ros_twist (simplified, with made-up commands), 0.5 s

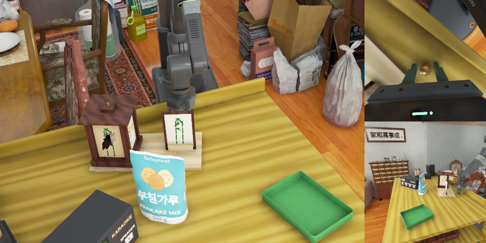R 382 -52 884, -1 0 -100, -75 66 0, 43. Camera 1730 -189 1906, -80 8 -60, 15 99 -8

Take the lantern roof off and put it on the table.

twist: {linear: {x: -0.001, y: 0.001, z: 0.151}, angular: {x: -0.01, y: -0.01, z: 0.13}}
gripper: {position: 0.055}
